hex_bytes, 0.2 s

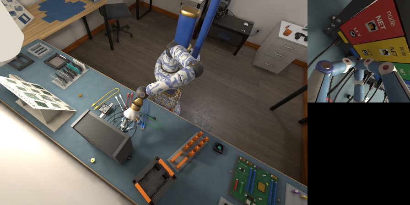R -124 817 303, -42 68 -61, -91 -37 20, 3, tips 0 -12 146, 2 1 142, -12 7 146. Base. Camera 953, 6 85 52, 100 -7 0

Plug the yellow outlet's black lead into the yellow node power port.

801808842800800800FFF8007DA81D83D8238277DC80E819800800800
